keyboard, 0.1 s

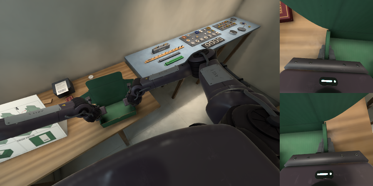R -69 664 388, -19 89 42, 91 0 41, 9. L -274 666 297, -19 89 42, 91 0 42, 9. Base. Camera 696, 0 82 57, 100 0 0

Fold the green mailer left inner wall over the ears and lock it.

R> x9 L> d1 f2 s1 x2
